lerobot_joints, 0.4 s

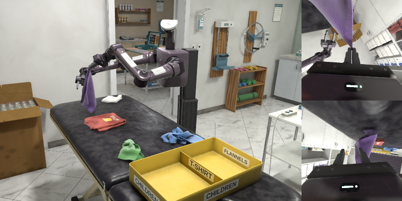R joints 79 21 -114 9 -2 85 59, 729 -228 980, 17 88 -45, -97 7 -23, 44. L joints 78 25 -50 94 -66 -34 63, 649 -22 1195, 72 -48 -50, 69 50 52, 2. Torso joints 722. Base. Camera 724 1973 1576, -24 -92 -31, -97 25 2
{"right_j1.pos": 79.4, "right_j2.pos": 20.9, "right_j3.pos": -114.2, "right_j4.pos": 9.5, "right_j5.pos": -2.0, "right_j6.pos": 85.0, "right_j7.pos": 59.2, "right_grip.pos": 40, "left_j1.pos": 78.4, "left_j2.pos": 25.0, "left_j3.pos": -49.8, "left_j4.pos": 94.0, "left_j5.pos": -66.3, "left_j6.pos": -33.7, "left_j7.pos": 63.4, "left_grip.pos": 2, "t1.pos": 721.7, "forward.pos": 0.0, "left.pos": 0.0, "turn_left.pos": 0.0}

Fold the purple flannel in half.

{"right_j1.pos": 79.7, "right_j2.pos": 22.5, "right_j3.pos": -114.2, "right_j4.pos": 12.4, "right_j5.pos": 0.7, "right_j6.pos": 83.4, "right_j7.pos": 61.4, "right_grip.pos": 40, "left_j1.pos": 78.3, "left_j2.pos": 25.2, "left_j3.pos": -49.8, "left_j4.pos": 94.1, "left_j5.pos": -65.9, "left_j6.pos": -33.6, "left_j7.pos": 62.8, "left_grip.pos": 2, "t1.pos": 721.9, "forward.pos": 0.0, "left.pos": 0.1, "turn_left.pos": 0.0}
